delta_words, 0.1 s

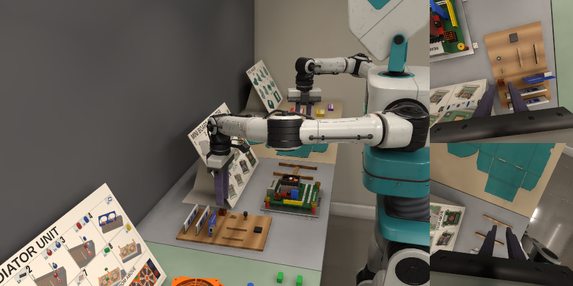R 342 554 1588, 0 100 0, 100 0 -9, 26. L 3 652 1193, 0 100 0, -36 0 -93, 38. Base. Camera 722, -1 36 93, 100 3 0

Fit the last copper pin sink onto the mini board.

R close 1 L down 8 B500500500
